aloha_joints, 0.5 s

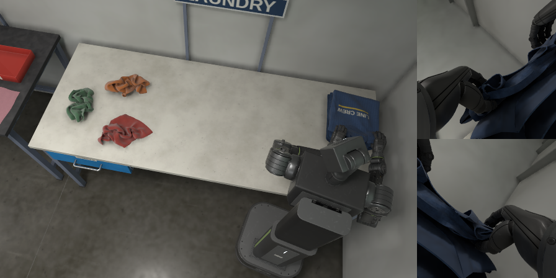R joints 1 16 2 86 -37 17 54, 591 -271 889, 86 17 -48, 48 9 87, 31, tips 12 16 105, 18 59 106, 4 61 105, -11 59 103, -23 61 92. L joints 38 3 -85 73 -65 -69 108, 556 -100 889, 87 -11 -49, -48 6 -87, 26, tips 12 -20 105, 18 -59 105, 3 -59 105, -10 -59 102, -23 -60 92. Torso joints 764. Base. Camera -533 319 2467, 43 15 -89, 37 -93 2
[0.658, 0.060, -1.491, 1.270, -1.134, -1.210, 1.876, 0.33, 0.012, -0.020, 0.105, 0.018, -0.059, 0.105, 0.003, -0.059, 0.105, -0.010, -0.059, 0.102, -0.023, -0.060, 0.092, 0.022, 0.285, 0.033, 1.501, -0.653, 0.303, 0.949, 0.39, 0.012, 0.016, 0.105, 0.018, 0.059, 0.106, 0.004, 0.061, 0.105, -0.011, 0.059, 0.103, -0.023, 0.061, 0.092, 0.764, 0.000, 0.000, 0.000]

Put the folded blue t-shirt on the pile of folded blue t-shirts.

[0.663, 0.059, -1.489, 1.270, -1.141, -1.212, 1.879, 0.51, 0.012, -0.011, 0.105, 0.018, -0.068, 0.105, 0.003, -0.068, 0.105, -0.010, -0.069, 0.102, -0.024, -0.071, 0.092, 0.023, 0.283, 0.037, 1.507, -0.649, 0.305, 0.949, 0.54, 0.012, 0.009, 0.105, 0.018, 0.069, 0.106, 0.004, 0.069, 0.105, -0.011, 0.069, 0.102, -0.023, 0.071, 0.092, 0.764, 0.000, 0.000, 0.000]
